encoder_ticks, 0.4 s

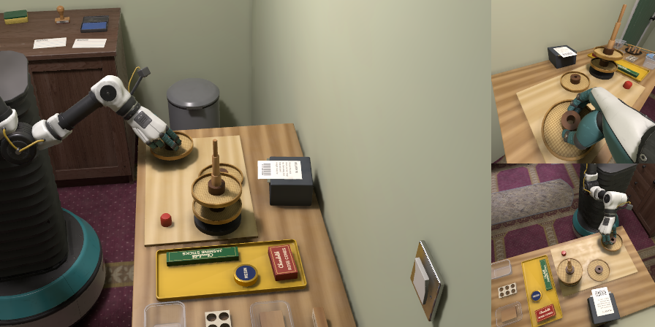R joints 17 10 109 -14 -81 76, 541 -334 61, 47 21 -86, 40 -92 0, 35, tips 15 20 124, 24 69 125, 6 70 125, -10 41 57, -21 41 52. Torso joints 290. Base. Camera 349 -1749 1095, 22 75 -62, 96 -28 0
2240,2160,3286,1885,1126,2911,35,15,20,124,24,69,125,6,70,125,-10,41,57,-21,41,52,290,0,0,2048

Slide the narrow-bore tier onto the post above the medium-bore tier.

2351,2246,3303,1941,979,2924,21,16,36,121,23,62,124,6,63,122,-10,42,57,-21,41,52,290,0,0,2048
